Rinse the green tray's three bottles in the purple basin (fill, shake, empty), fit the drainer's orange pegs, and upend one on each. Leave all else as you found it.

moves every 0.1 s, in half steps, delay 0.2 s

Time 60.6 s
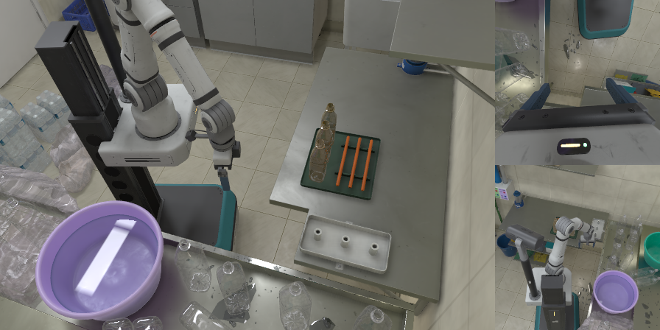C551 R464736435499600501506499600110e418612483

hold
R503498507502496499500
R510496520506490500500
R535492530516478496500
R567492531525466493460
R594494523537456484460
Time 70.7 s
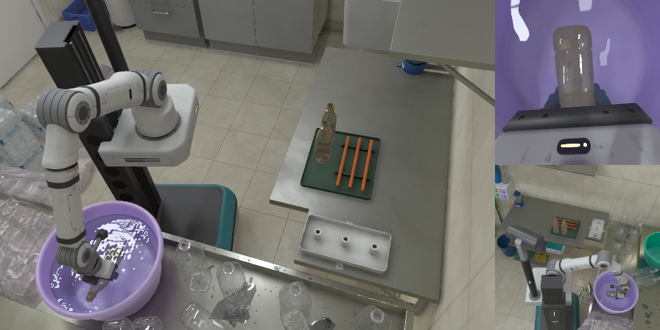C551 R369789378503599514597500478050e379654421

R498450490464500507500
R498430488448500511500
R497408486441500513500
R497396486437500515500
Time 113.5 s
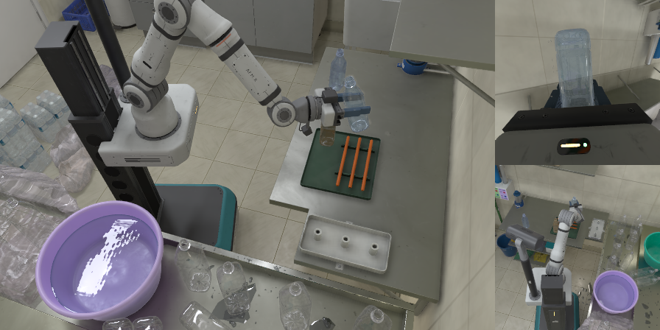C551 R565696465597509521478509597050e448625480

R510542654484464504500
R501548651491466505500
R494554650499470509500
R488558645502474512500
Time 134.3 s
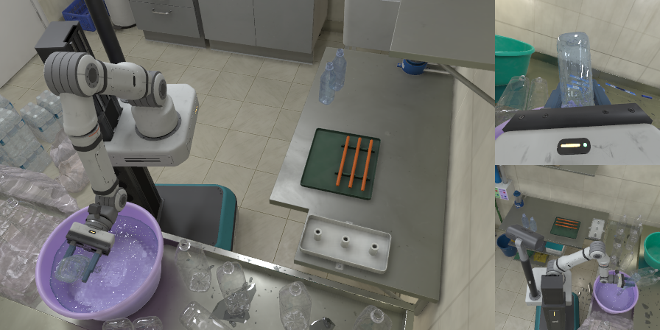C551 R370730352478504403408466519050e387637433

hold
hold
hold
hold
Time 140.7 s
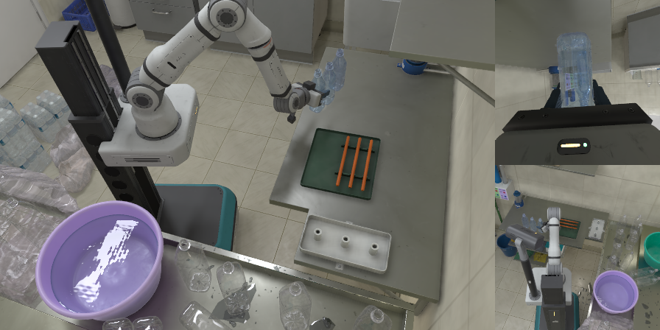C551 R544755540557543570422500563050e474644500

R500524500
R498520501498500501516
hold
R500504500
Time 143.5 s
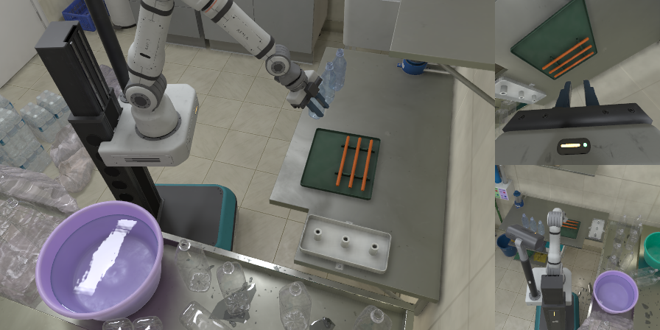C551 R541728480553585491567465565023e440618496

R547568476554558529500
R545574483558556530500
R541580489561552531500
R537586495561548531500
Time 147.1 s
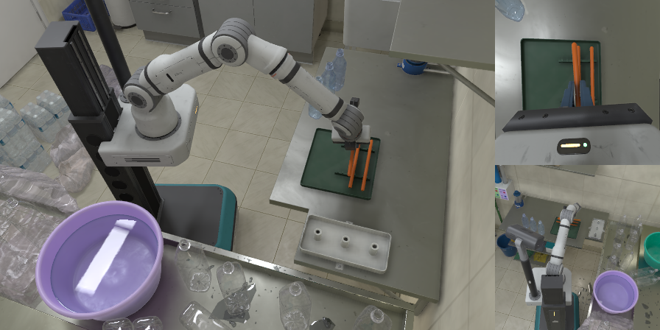C551 R565753470526590535596481478009e476652476

R537450392432468461500
R532456390430468466500
R526460388428466472500
R519468386425466477500
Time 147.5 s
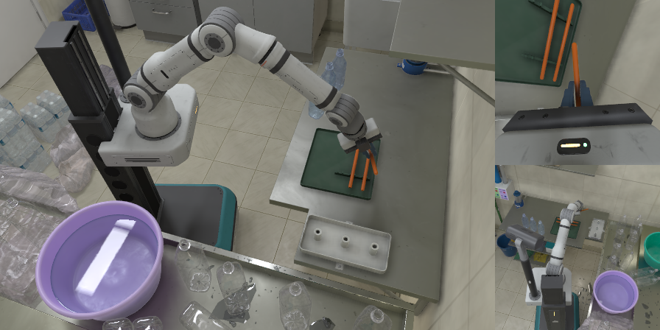C551 R574740445552586498584450522009e468643475

R514472384424468479500
R505476376423470484500
R494486370423472488500
R480502367427476493500
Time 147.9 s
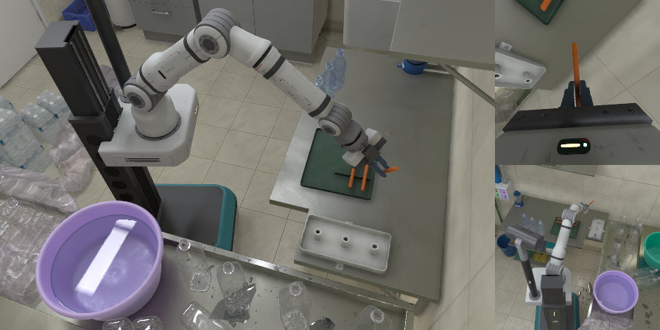C551 R577733420567568470566463566009e466643471

R468520369435482497500
R460542393456492502500
R463560424479500506500
R474558459494502507500
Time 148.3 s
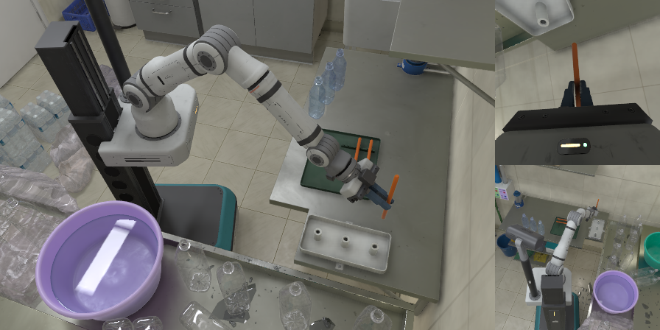C551 R573735396574549455555494583009e466648463

R487544483500502504500
R494522496
hold
hold
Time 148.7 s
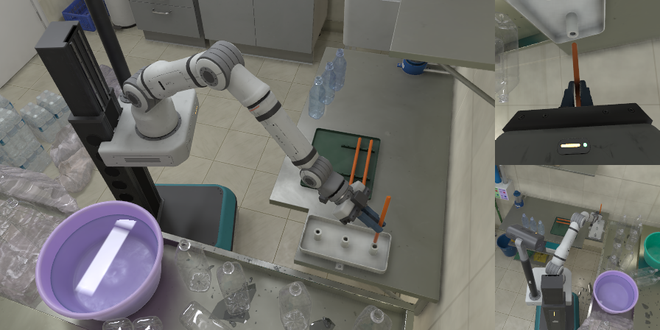C551 R569746388572550452556500583009e468655456

hold
R502504499501500502500
R504508499
R505510496
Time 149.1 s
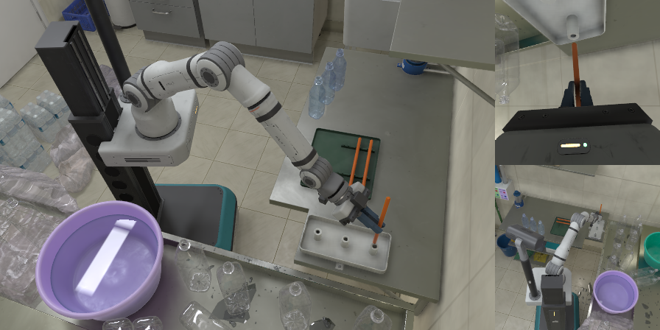C551 R569746388572550452556500583009e468655456

R505512496
R501514497
R500514500
R500514500
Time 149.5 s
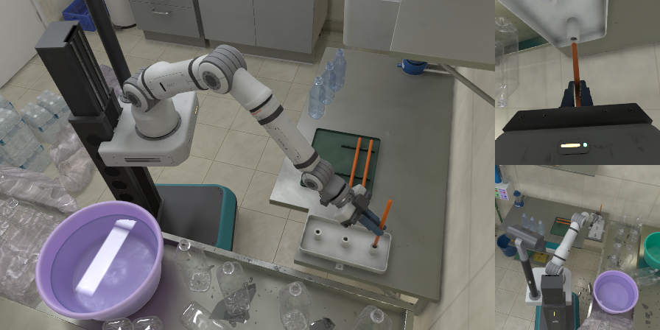C551 R569749388572550452556500583009e469658455

R500516500503500501500
R500516500
R499514503501500504500
R499516503501500504500
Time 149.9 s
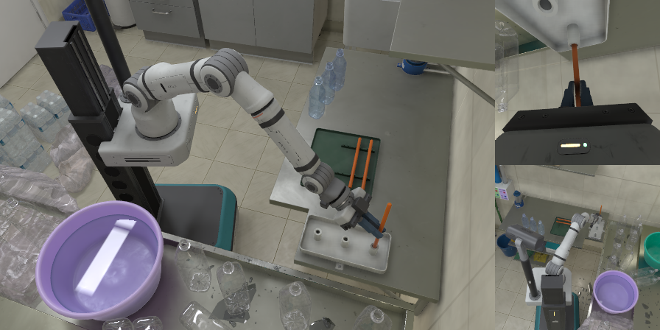C551 R569751387572551452556500583009e470659454

hold
hold
hold
R498522501504500505500
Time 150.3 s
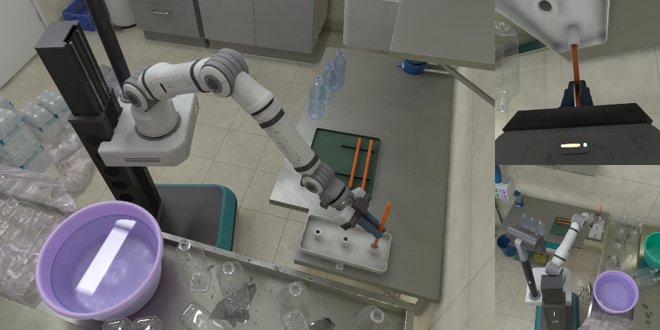C551 R569752388572551452556500583009e470659454

R498532501
R499540503504500505500
R499544503
R499546503
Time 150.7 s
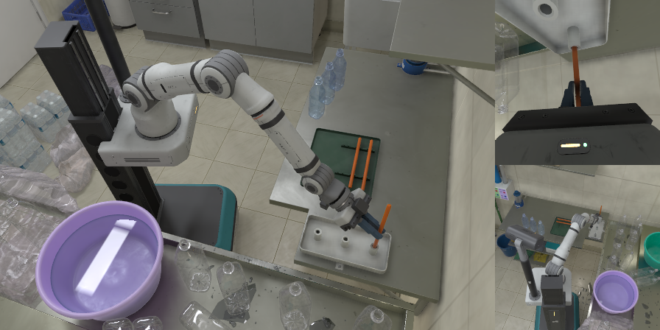C551 R569754387571551452556500583009e471661454

R499546503
R499548503
R499546503
R499542503505500507500
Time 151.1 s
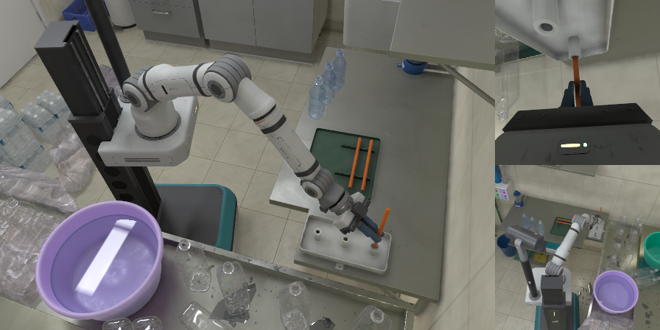C551 R569759387571551452556500583009e472664453

R499540503
R499546503
R499546503505500509500
R499538503505500507500
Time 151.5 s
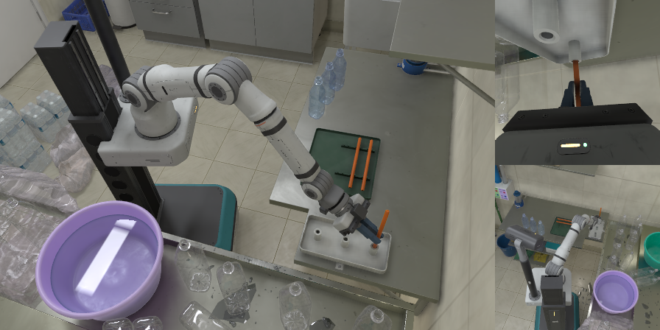C551 R569759387571551452556500583009e473665453

R499526503504500505500
R499514503501500504500
R499504503501500502500
R499498503500500500500
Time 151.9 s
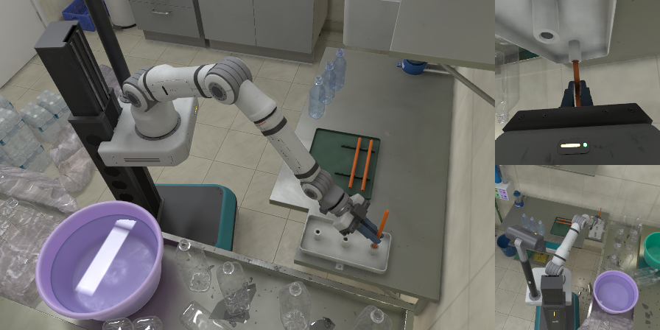C551 R569759387571551452556500583009e472664453

R499494503
hold
hold
R500496500
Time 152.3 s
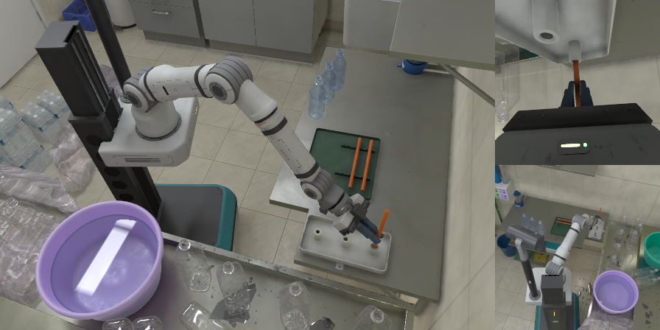C551 R569759388571550451556500583009e472664453

R500498500500498500519
hold
hold
hold
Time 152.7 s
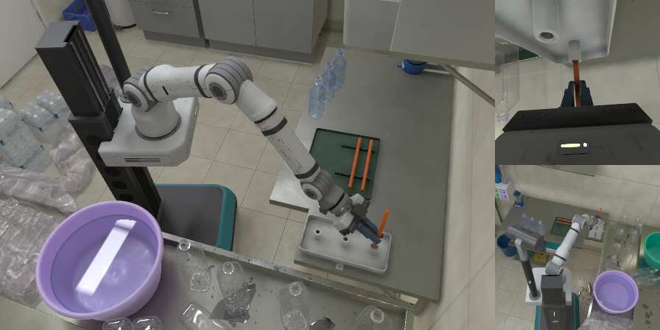C551 R569759388572551452555500583009e472664453

hold
hold
R499502503
hold
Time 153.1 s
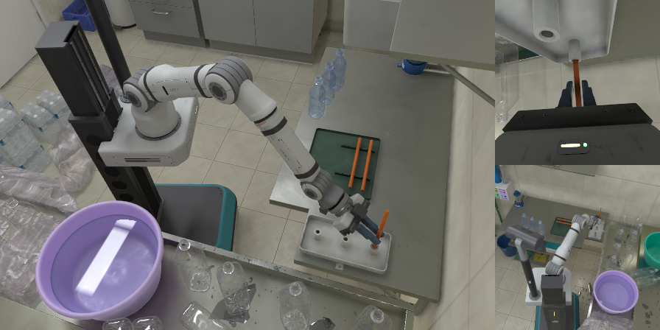C551 R570759387572550452555500583025e472664453

R498500501
R489492506
R478484515502502499500
R462472529504502500500
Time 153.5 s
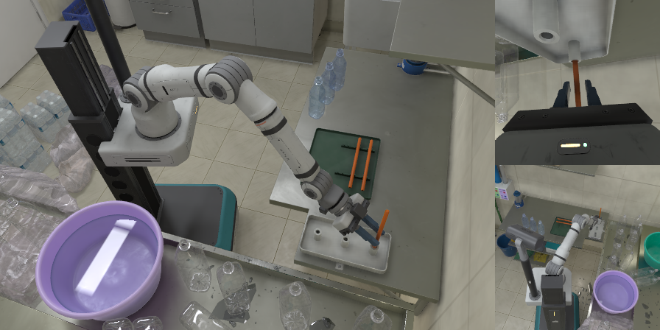C551 R569759388572551452555500583028e472663453

R450464542510504503500
R443458560525510504500
R446458580541518506495
R465466601556526507500
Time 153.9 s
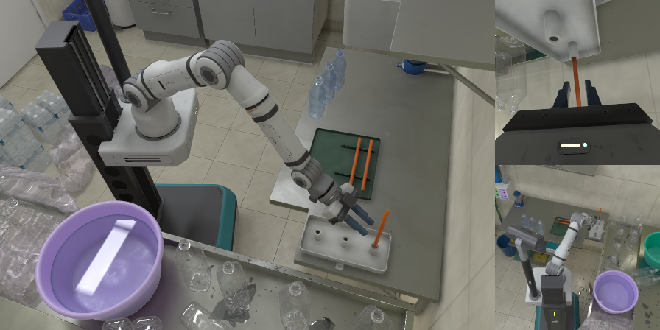C551 R559752397569556454559494581028e466650459

R486478618567530509500
R505492622573534511500
R515498620573536513500
R524504617572536516500
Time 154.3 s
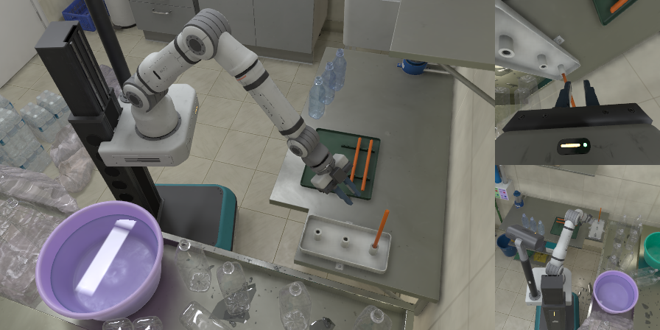C551 R554746417559574467573469561023e461639467

R528510615571536518500
R531518612570536521500
R533524611569536525500
R535534611569534532500
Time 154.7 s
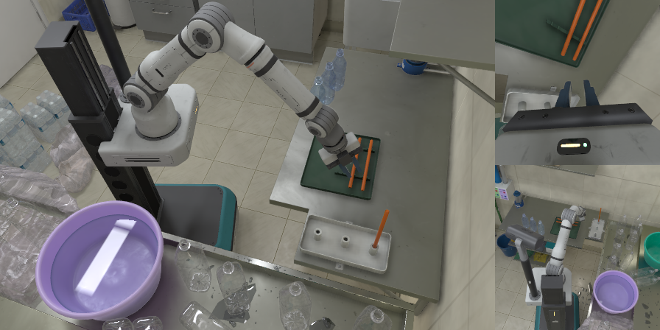C551 R560748444541591500590459513023e465641474

R536546608566532535500
R531558595558526534500
R523564574547520529500
R515554546532512522500
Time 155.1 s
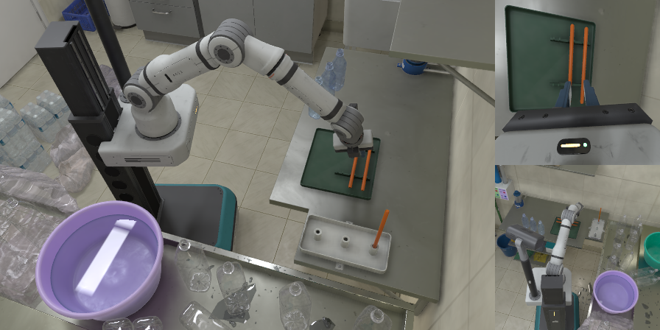C551 R566757466523591534596484478023e478656473

R507538523518508515500
R501518508508504505500
hold
hold
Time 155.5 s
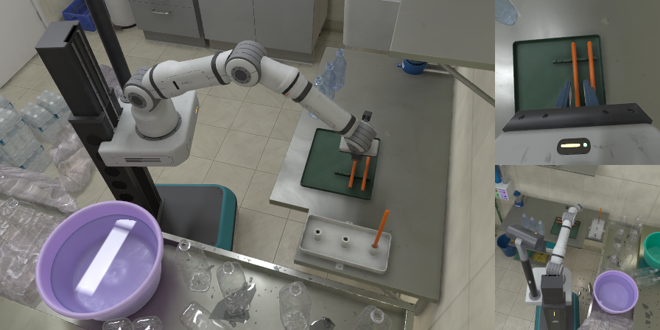C551 R568766472515587547595500470023e483667472

hold
R500508506
R500518511
R502528516
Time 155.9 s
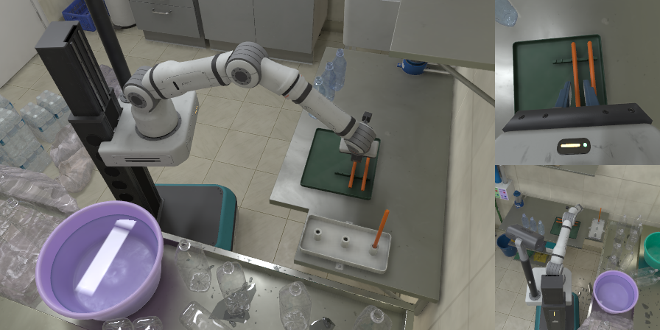C551 R568766472516587547595500470023e483667472

R503532518
R503532520
R503530518
R503526514
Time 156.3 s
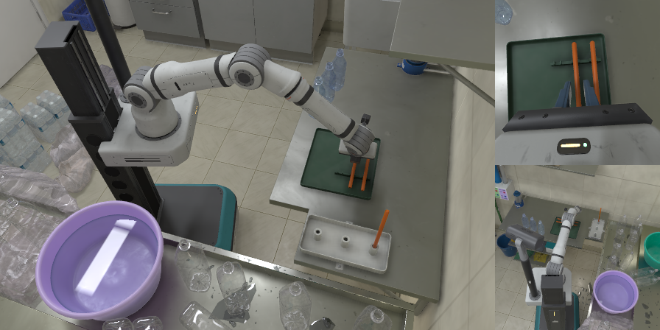C551 R569773476515587547595500470023e486671473

R504520511500500500477
hold
hold
hold
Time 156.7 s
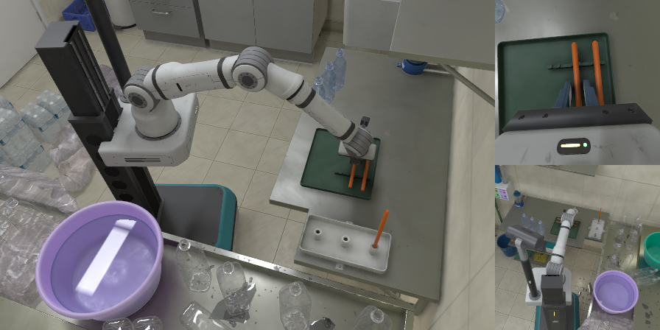C551 R569777479515587548595500470015e487673474

hold
hold
hold
hold
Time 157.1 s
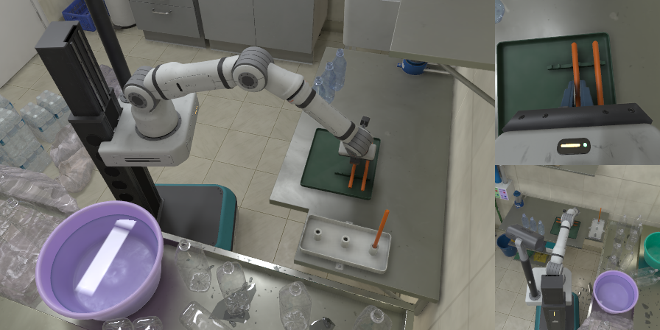C551 R569777479515587548595500470009e487673474

R500486500
R500468500
R497442497
R497420491497498499500
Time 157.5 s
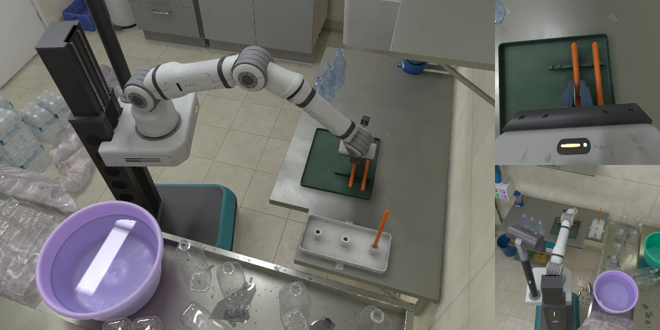C551 R569774479515587548595500470009e486671474

R492402467484494487500
R487396443469488473500
R481404422454480464500
R481422409442474460500
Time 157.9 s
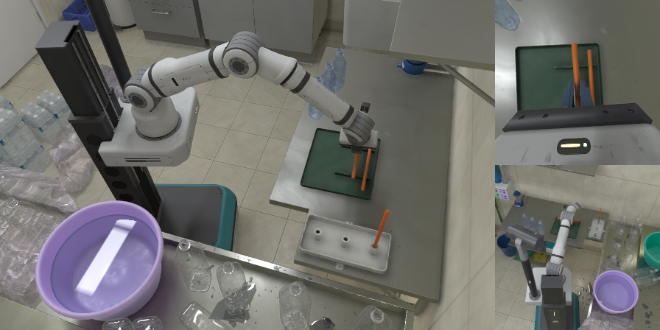C551 R568755472522590538596487475009e478656475

R481440403435470462500
R480448401432468466500
R478458401431466470500
R478464400431466475500
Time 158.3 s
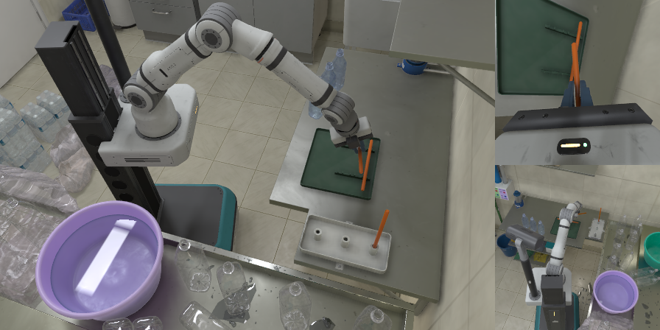C551 R564741452544590505589456509009e465638477

R478470400428468478500
R476474396427468482500
R473482393424468486500
R470490385426470489500
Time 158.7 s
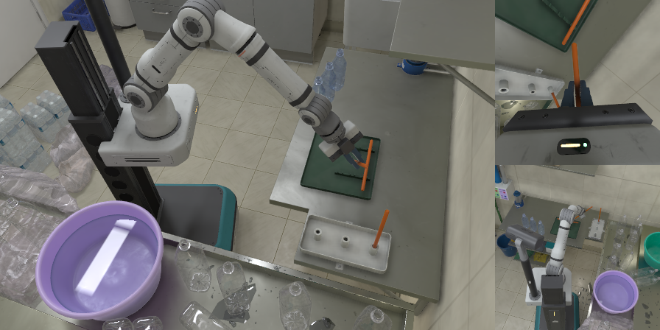C551 R559734431561575475574458553009e457632476

R465506377427474493500
R465520377433480497500
R470542396455490500500
R476558424478498504500
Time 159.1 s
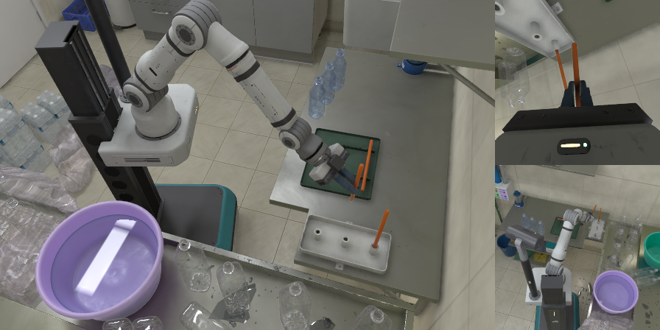C551 R553735406572553454558491581009e456636467

R486554456493502505500
R494538483
R497520497501502502500
hold
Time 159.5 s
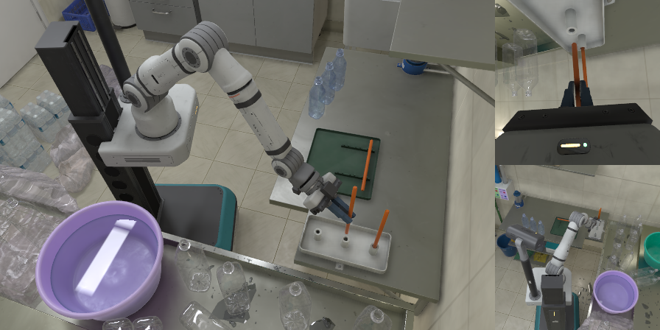C551 R549745395571549450558500582009e460643459

hold
hold
R500502500503500501500
R502504499503500503500
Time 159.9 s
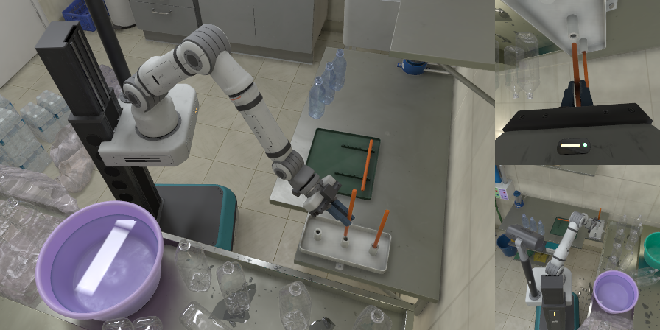C551 R549746395570550450558500581009e460644458

R502506499503500503500
R502508499503500503500
R500512500
R500514500501500502500
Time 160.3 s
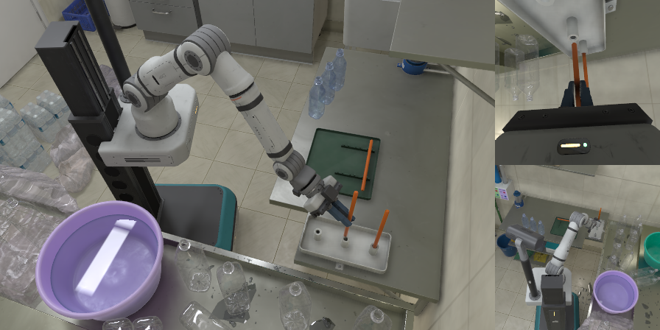C551 R549748395569553451558499581009e460644458

R500516500
R500516500
R500514500501500502500
R498516501
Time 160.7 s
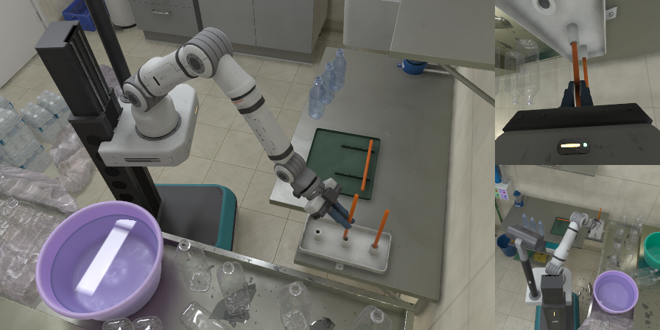C551 R550750395569553451558500581009e461646457

R498518501503500503500
hold
hold
hold
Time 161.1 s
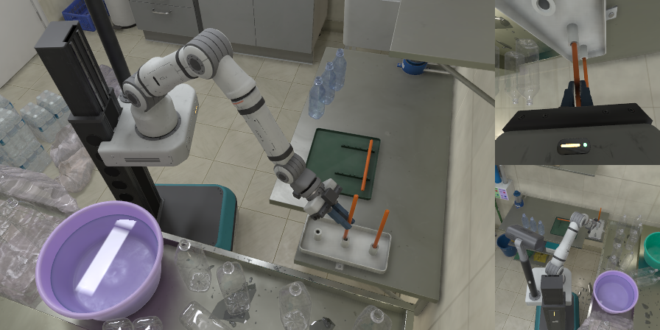C551 R550750394569553451558499581009e462646457

R499524503502500506500
R499532503505500507500
R499542503505500507500
R498554501
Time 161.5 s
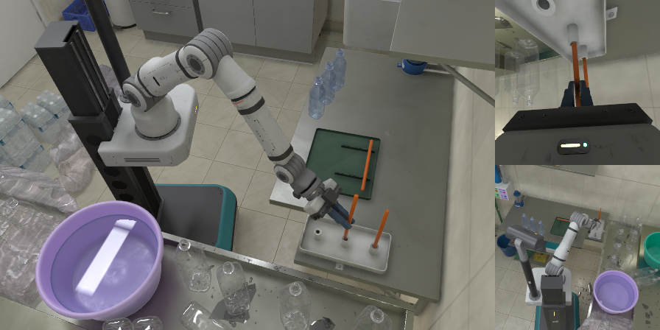C551 R550750395569553451558500581009e462647457

R499564503
R499576503
R499586503
R497594503
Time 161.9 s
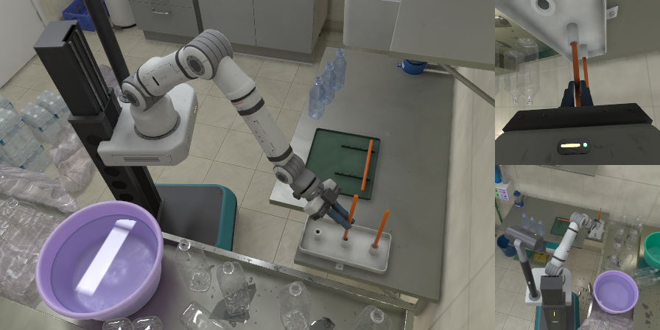C551 R550751394571550450558499581010e463648456

R509496495500500500500
R504506499
R507504495501500502500
hold
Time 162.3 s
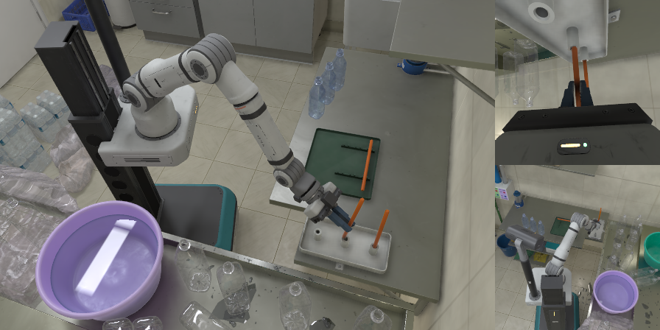C551 R551753394571549449558499581009e463649456

R499500503
R497498503500500500500
R495492504496500495500
R493486505494500489500
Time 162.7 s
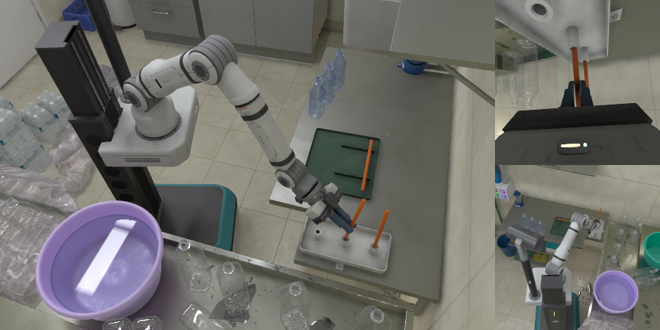C551 R551754394571550449558500581009e464650456

R494480502491500486500
R494484502491500488500
hold
R498498501
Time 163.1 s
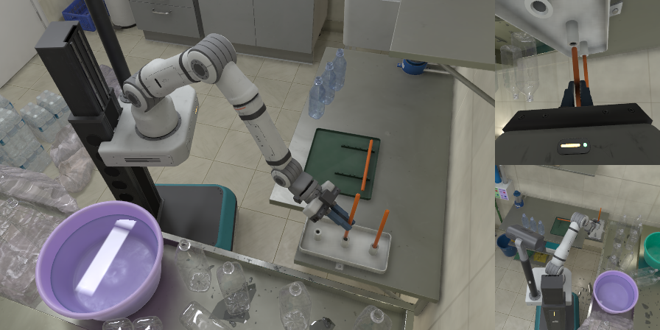C551 R550750394574541447558500581009e463649456

hold
hold
R500502500
R502504499
